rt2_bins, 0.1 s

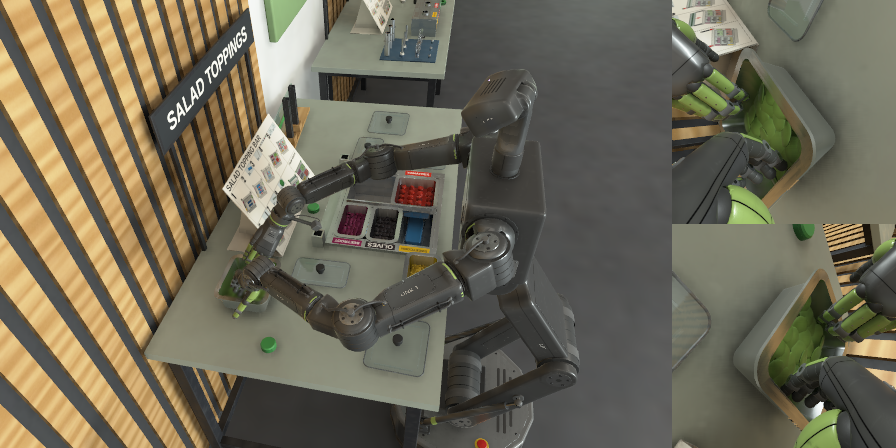R 674 34 909, 51 -31 -81, 15 95 -27, 74, tips 15 5 125, 21 92 126, 4 95 126, -12 95 122, -28 96 107. L 668 237 911, 49 33 -80, -18 94 28, 75, tips 15 -3 126, 21 -94 126, 4 -93 125, -13 -95 121, -27 -93 108. Base. Camera 155 1006 2019, 20 -70 -68, -97 -23 -5

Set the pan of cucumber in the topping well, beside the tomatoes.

0 127 125 128 128 128 128 43 128 128 128 128 128 128 128 128 128 128 128 128 128 128 128 127 131 128 128 128 128 44 128 128 128 128 128 128 128 128 128 128 128 128 128 128 128 128 128 128
